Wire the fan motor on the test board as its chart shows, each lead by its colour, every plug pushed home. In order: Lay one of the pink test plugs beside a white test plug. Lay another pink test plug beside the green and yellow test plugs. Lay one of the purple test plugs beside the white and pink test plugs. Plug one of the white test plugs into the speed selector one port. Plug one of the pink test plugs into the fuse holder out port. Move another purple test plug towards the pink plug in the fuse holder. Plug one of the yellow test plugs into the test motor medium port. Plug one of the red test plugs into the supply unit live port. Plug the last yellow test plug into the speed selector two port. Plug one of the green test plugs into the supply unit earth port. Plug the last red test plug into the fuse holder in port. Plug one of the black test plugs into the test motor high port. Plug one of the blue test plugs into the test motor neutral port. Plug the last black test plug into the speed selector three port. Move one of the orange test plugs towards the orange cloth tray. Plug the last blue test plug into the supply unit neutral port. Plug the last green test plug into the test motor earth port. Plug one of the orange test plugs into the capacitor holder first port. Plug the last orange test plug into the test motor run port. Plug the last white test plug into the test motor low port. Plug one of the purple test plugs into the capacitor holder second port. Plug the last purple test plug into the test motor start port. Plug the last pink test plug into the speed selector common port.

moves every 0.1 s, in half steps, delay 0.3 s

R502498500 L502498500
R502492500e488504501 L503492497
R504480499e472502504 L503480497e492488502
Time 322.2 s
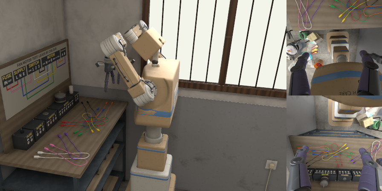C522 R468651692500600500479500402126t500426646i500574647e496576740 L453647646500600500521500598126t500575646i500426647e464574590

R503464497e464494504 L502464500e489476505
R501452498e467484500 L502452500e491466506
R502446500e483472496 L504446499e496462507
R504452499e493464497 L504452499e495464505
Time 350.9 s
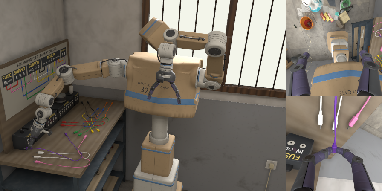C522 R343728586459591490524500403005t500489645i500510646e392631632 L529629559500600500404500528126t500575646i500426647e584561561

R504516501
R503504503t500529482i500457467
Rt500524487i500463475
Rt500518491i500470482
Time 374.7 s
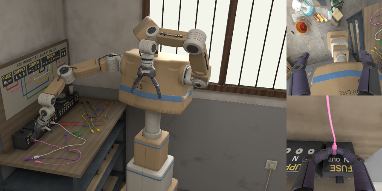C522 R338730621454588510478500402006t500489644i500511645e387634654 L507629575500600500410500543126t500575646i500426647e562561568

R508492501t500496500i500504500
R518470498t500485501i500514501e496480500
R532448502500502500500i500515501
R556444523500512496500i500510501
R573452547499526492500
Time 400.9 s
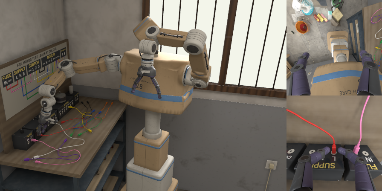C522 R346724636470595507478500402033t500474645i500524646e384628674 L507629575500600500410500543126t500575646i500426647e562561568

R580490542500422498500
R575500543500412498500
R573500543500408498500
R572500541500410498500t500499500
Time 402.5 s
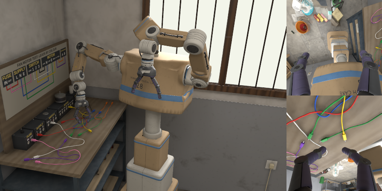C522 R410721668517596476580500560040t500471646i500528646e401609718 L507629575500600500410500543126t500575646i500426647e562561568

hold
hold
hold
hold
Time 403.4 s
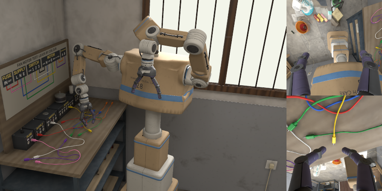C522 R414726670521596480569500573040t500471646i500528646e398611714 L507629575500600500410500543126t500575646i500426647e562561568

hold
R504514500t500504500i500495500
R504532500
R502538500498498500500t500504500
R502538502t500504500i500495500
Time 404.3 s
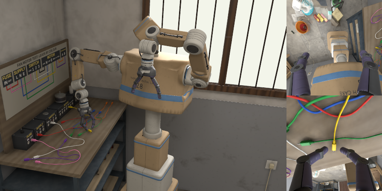C522 R414736670522595480568500573027t500478646i500521646e393618708 L507629575500600500410500543126t500575646i500426647e562561568

Rt500504500i500496500
Rt500504500i500496500
Rt500504500i500496500
Rt500504500i500496500
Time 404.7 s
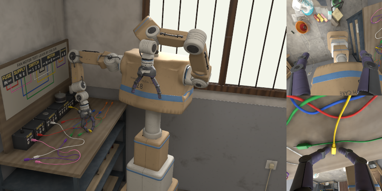C522 R415738670522595480568500573019t500482646i500518646e392619706 L507629575500600500410500543126t500575646i500426647e562561568

Rt500504500i500496500
Rt500504500i500496500
Rt500505500i500501500
Rt500503500
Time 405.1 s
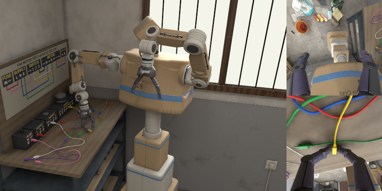C522 R414738670521595479568501573012t500485646i500514646e392619706 L507629575500600500410500543126t500575646i500426647e561561568

R505496505t500512494i500482491
R505474505502500498500t500524486i500464479
R502446500502506498500t500527483i500459473
R494430503502534500500t500521488i500467481
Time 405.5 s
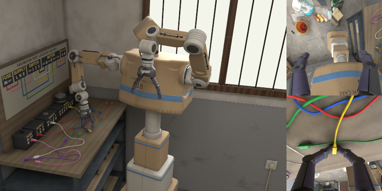C522 R414738670521596479568501573008t500488646i500513646e393619706 L507629575500600500410500543126t500575646i500426647e561561568

R485426508500564500500t500515493i500475488
R470442513498582500500t500518491i500471485
R456462517498590500500t500521488i500466480
R447482518498590500500t500525485i500463475
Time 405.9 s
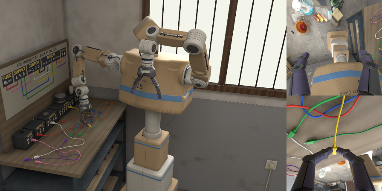C522 R412725671516596476584500554006t500489645i500512645e400609716 L507629575500600500410500543126t500575646i500426647e562561568

R446492518498590500500t500528483i500459471
R443496519498590502500t500530480i500456467e520500520
R445496520498590504500e516510516
R446496518498590502500
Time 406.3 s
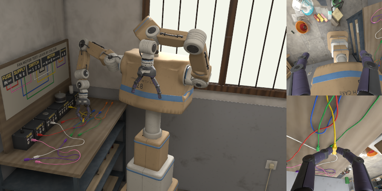C522 R400720674497595470599499488005t500489645i500511645e407604723 L507629575500600500410500543126t500575646i500426647e561561568

R446496516500588502500t500529481
R444498515500592502500
R444498513500592502500
R444498513500590504500e473522477
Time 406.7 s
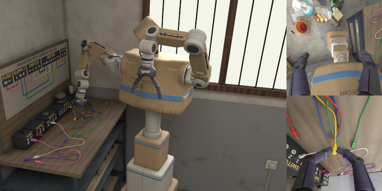C522 R387720678477595478570500429005t500490644i500511645e408605724 L507629575500600500410500543126t500575646i500426647e562561568

R442500515500586504500e469528472
R434512516500578502500t500526484i500459471
R431526518500562502500t500529481i500456466
R444540515502538502500
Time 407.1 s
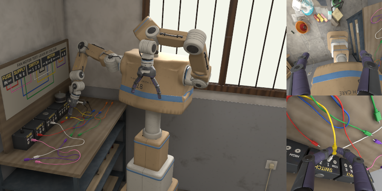C522 R373720682467594498509500400005t500490644i500511645e403610719 L507629575500600500410500543126t500575646i500426647e562561568

R465544510
R485526504
hold
R504496502t500527483i500458469
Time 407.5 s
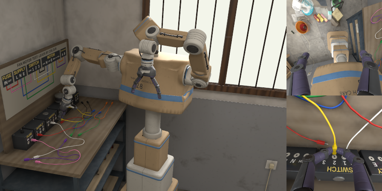C522 R361729685467594508479501402005t500490644i500511645e395616710 L507629575500600500410500543126t500575646i500426647e562561568

Rt500522488i500464477
R500498500t500516492i500472484
R492496499498500502500t500512495i500477489
R484494500
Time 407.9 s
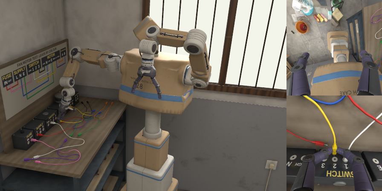C522 R360730686467594508479501402005t500490644i500511645e394617709 L507629575500600500410500543126t500575646i500426647e562561568

R477494503498498502500
R477496505
R483496506
R489496505t500516492i500476487
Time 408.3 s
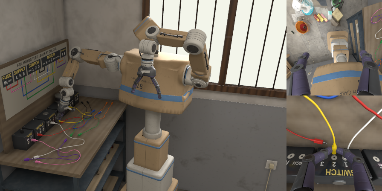C522 R356730686466594507480500402006t500488646i500511646e394617709 L507629575500600500410500543126t500575646i500426647e562561568

R492498503t500520490i500471484
R492498503t500523488i500467480
R489498505t500525485i500463475
R485498506t500528483i500460471
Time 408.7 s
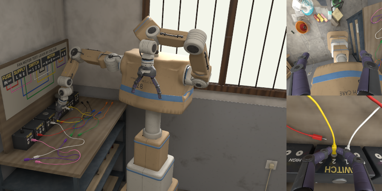C522 R354730686466594506480499402006t500488645i500511645e394617709 L507629575500600500410500543126t500575646i500426647e562561568

R481498506t500531480i500457467
R481500506t500530481
R483500506
Rt500530480
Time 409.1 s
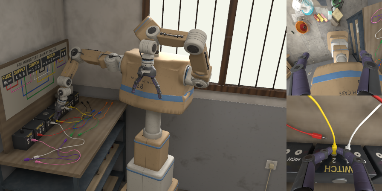C522 R352730686467594506480499402005t500489645i500511645e394617708 L507629575500600500410500543126t500575646i500426647e561561568

hold
hold
R496498503
R506496501502502502500
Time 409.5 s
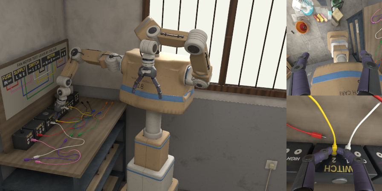C522 R352730686467594506480500402005t500490644i500511645e393617708 L508629575500600500410500543126t500575646i500426647e561561568

R508496501
hold
R506496501
hold
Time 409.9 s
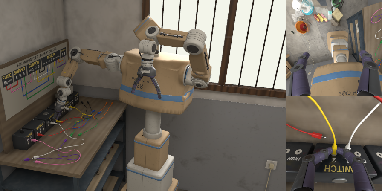C522 R353730686466594507480500402005t500490644i500511645e394617708 L506629575500600500410500543126t500575646i500426647e561561568

Rt500525485i500462474
Rt500524486i500463476
Rt500513494i500480490
Rt500501500i500499500
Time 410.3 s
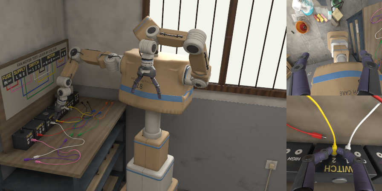C522 R353730686466594507480500402006t500489644i500511645e394617708 L507629575500600500410500543126t500575646i500426647e562561568

Rt500498500i500502500
Rt500496500i500503500
Rt500489500i500510500
Rt500485500i500517500
Rt500489501i500519501
Ri500520501
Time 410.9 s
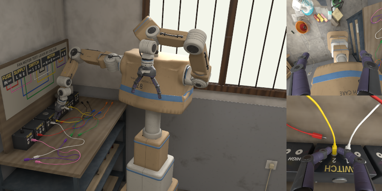C522 R353730687466594507480500402015t500483645i500514645e394617708 L507629575500600500410500543126t500575646i500426647e562561568

Rt500498501i500519502
Ri500519502
Ri500519503
Ri500520503
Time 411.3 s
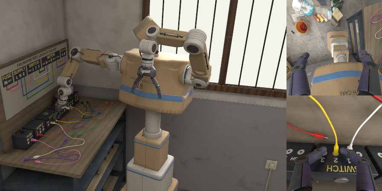C522 R353729688466594507479500402034t500472646i500522644e394617709 L507629575500600500410500543126t500575646i500426647e562561568

R507484489i500520503
R520462486i500521503
R537450474500490500500i500518503
R557448461500476500500i500509502e521484529
R566460454500454500500i500491500e523486529
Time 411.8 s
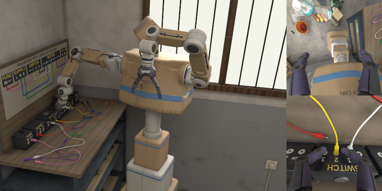C522 R354727687466594507480500402041t500471646i500529646e396615711 L507629575500600500410500543126t500575646i500426647e561561568

R560480453500430498500i500486499e519486522
R552496452500416496500i500487499e512490514
R550502450500410496500i500493499e505494505
R550502450502408496500e500498500
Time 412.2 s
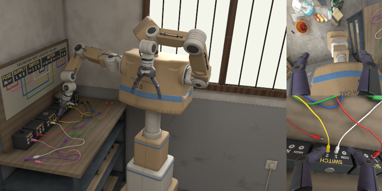C522 R366718678466594498506500400050t500471646i500538648e400611717 L507629575500600500410500543126t500575646i500426647e562561568

R550502450502410498500e496502498
R551504448500410498500
R548508451502412496500
R539518458502422498500
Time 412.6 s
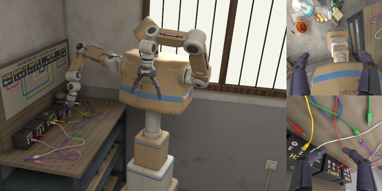C522 R377719666476595480567501426041t500471646i500529647e401611717 L507629575500600500410500543126t500575646i500426647e562561568

R528530471502444500500
R516526486500468500500
R508510497
R504500500500498500500
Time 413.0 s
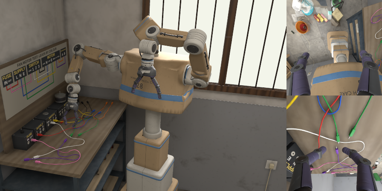C522 R386723656493596472597500477041t500471646i500528647e396614711 L507629575500600500410500543126t500575646i500426647e561561568

hold
R502496500
R502506500t500505500i500494500
R502522502
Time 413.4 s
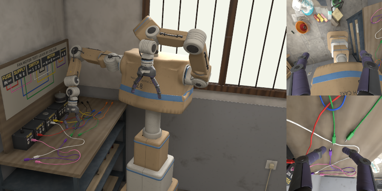C522 R388726655496596471599500487041t500471646i500528647e395615710 L507629575500600500410500543126t500575646i500426647e562561568

R500534504t500505500i500494500
R502538502t500505500i500494500
R502534502t500505500i500494500
R504528502t500505500i500494500
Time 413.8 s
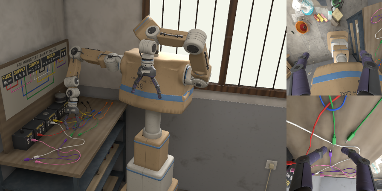C522 R387730655496596471599500486032t500476646i500524647e393617707 L507629575500600500410500543126t500575646i500426647e562561568

R504518500t500505500i500494500
R502508500t500505500i500494500
Rt500505500i500494500
R502500502t500505500i500494500
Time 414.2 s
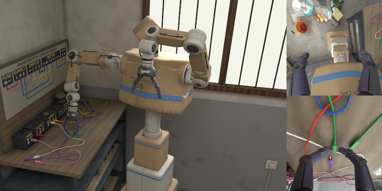C522 R387737655496596471599500486019t500482646i500517647e391621703 L507629575500600500410500543126t500575646i500426647e562561568

Rt500506500i500494500
Rt500507497i500489496
Rt500519489i500471483
Rt500530480i500456467
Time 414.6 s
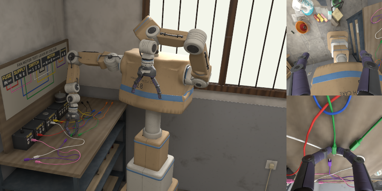C522 R387738655496596471599500486010t500487647i500513647e391621702 L507629575500600500410500543126t500575646i500426647e561561568

Rt500532479i500454464
hold
hold
R502470502i500455465
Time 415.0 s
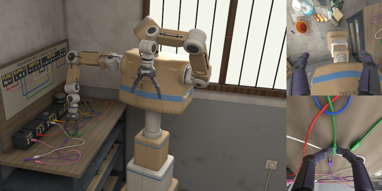C522 R387738655496596471599500486005t500490645i500511646e391621702 L507629575500600500410500543126t500575646i500426647e561561568

R502442502500506500500
R496430500500536500500t500526484i500460472
R488430497500568500500t500525486i500461474e522478535
R472442495500584500500t500528483i500458469e512496520
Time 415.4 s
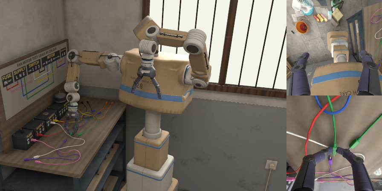C522 R387732655495596471599500484005t500490645i500511646e393618706 L507629575500600500410500543126t500575646i500426647e562561568

R457462493500590500500t500531480i500455464
R445478491500590500500
R437490490500592500500
R437496490500592500500
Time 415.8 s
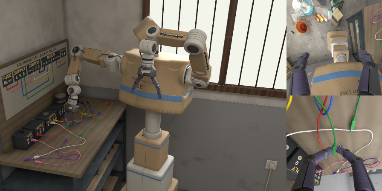C522 R380721654480596479573500432005t500490645i500511646e395615710 L507629575500600500410500543126t500575646i500426647e562561568

R437500490500590500500
R433512490500582500500
R432526494500570502500
R448540500502542502500
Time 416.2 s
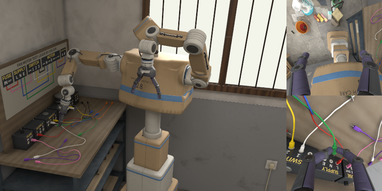C522 R366720653472596496514500401005t500490645i500511646e389620700 L507629575500600500410500543126t500575646i500426647e562561568

R465544504
R483528504
hold
R504498502t500528482i500457468
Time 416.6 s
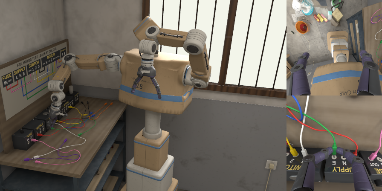C522 R353728652472596506481501402005t500490645i500511646e386626688 L507629575500600500410500543126t500575646i500426647e562561568

Rt500523487i500463476
Rt500518491i500470483
R500496500t500514494i500476488
R492496501498502500500
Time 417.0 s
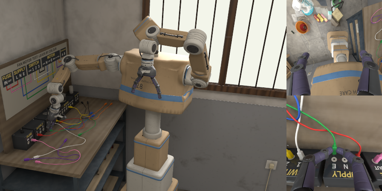C522 R353730653471596506481500402005t500490645i500511646e386626688 L507629575500600500410500543126t500575646i500426647e562561568

R484494500498504500500
R477494503
R475496505
R483498506500500500500
